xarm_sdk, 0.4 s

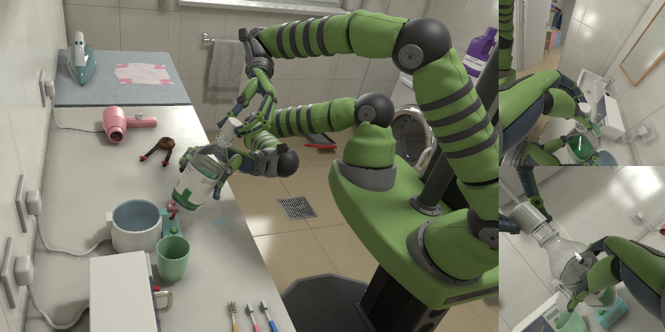R 615 -63 166, 76 63 -14, 64 -69 35, 82, tips 14 -4 146, 23 92 145, 6 93 145. L 564 -75 302, 71 40 -58, 45 -89 -6, 34, tips 15 -21 149, 22 -70 144, 6 -70 143. Camera 822 614 704, -35 -75 -56, -94 32 15
right.set_servo_cartesian([615.1, -63.4, 165.9, 112.3, -67.6, 108.9])
right.set_gripper_position(589)
right.move_thumb(13.8, -4.4, 146.2)
right.move_index(22.9, 92.0, 145.3)
right.move_middle(6.0, 92.9, 145.1)
left.set_servo_cartesian([563.7, -75.3, 302.1, -174.4, -54.4, 22.2])
left.set_gripper_position(242)
left.move_thumb(15.1, -21.3, 148.6)
left.move_index(22.2, -69.8, 144.1)
left.move_middle(5.6, -69.8, 143.3)

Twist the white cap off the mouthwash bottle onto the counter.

right.set_servo_cartesian([615.6, -63.7, 166.5, 114.2, -67.9, 107.2])
right.set_gripper_position(479)
right.move_thumb(16.6, 15.6, 149.2)
right.move_index(21.4, 67.4, 142.3)
right.move_middle(5.7, 80.3, 143.0)
left.set_servo_cartesian([557.6, -74.7, 316.8, -169.2, -55.5, 10.2])
left.set_gripper_position(134)
left.move_thumb(16.2, -47.2, 146.6)
left.move_index(19.8, -47.2, 136.1)
left.move_middle(5.7, -59.0, 139.2)
